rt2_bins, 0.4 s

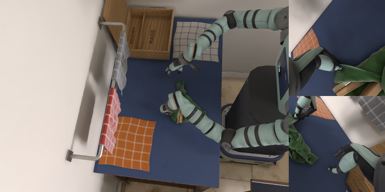R 555 -104 66, -1 0 -100, 97 25 -1, 32, tips 13 17 105, 18 62 105, 4 62 105. L 561 102 25, -34 -3 -94, -94 -8 34, 0, tips 12 -35 105, 17 -43 106, 3 -38 106. Base. Camera 519 560 1364, 13 -37 -92, -99 -12 -9

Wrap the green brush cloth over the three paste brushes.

0 128 128 128 128 128 128 153 128 128 128 128 128 128 128 128 128 128 128 128 128 128 128 255 128 128 128 128 128 128 128 128 128 128 128 128
